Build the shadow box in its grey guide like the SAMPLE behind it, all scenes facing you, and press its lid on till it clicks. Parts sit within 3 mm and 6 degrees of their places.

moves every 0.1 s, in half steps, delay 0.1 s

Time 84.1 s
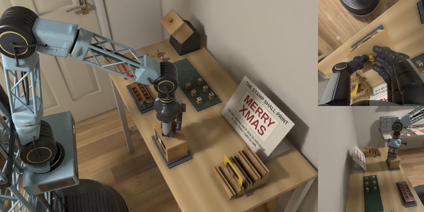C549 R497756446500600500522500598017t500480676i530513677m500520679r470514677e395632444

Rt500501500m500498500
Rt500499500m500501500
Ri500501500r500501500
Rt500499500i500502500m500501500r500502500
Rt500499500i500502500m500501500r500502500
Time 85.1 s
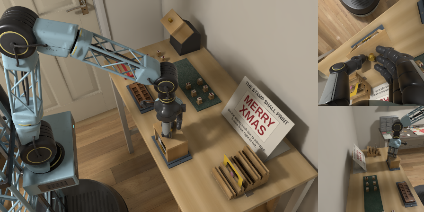C549 R497756446500600500522500598028t500474676i530522678m500526679r470522678e395632444

Rr500502500
Rt500499500i500502500r500502500
R500492500t500495500i500505500m500504500r500505500
R500482500t500492500i500509500m500507500r500508500
R499464501503500494500t500489500i500511500m500510500r500511500
R499448501501500487500t500488500i500512500m500511500r500512500
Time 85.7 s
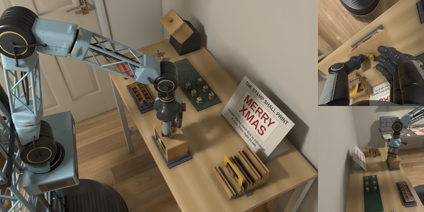C549 R497755446500600500522500598032t500471676i530526678m500527678r470527678e394632444

R496430499503500477500t500488500i500511500m500512500r500512500
R496420499503500469500t500489500i500510500m500511500r500511500
R494418500503500463500i500507500r500507500
R494424500503500460500
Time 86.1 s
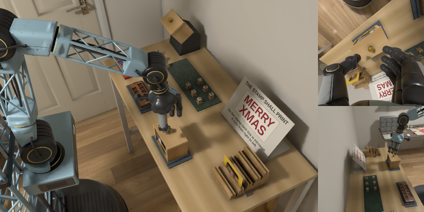C549 R497741446515599502522494597061t500457676i530541678m500542678r470542678e379629438

R496438501503500463500e404500449
R494450500503500466500
R496468501503500472500
R497480500503500477500
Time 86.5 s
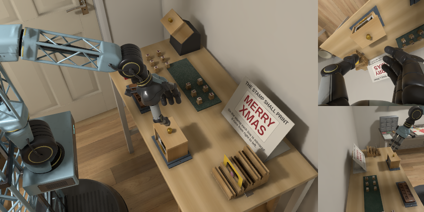C549 R496727446540591504519487597069t500453676i530545678m500545678r470545678e359629428

R500492500501500487500
hold
hold
hold
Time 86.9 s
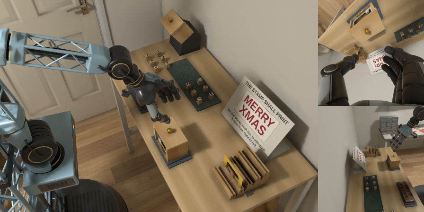C549 R496725446550587505518484597069t500453676i530545678m500545678r470545678e353630425

hold
hold
hold
hold
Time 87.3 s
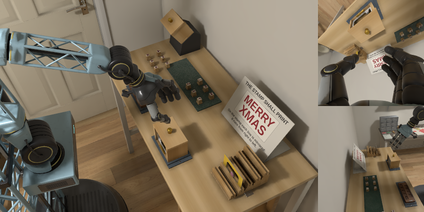C549 R496725446550587505518484597069t500453676i530545678m500545678r470545678e353630425

hold
hold
hold
hold
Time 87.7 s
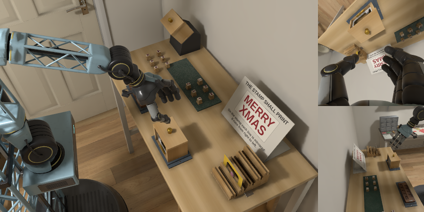C549 R496725446550587505518484597069t500453676i530545678m500545678r470545678e353630425

done
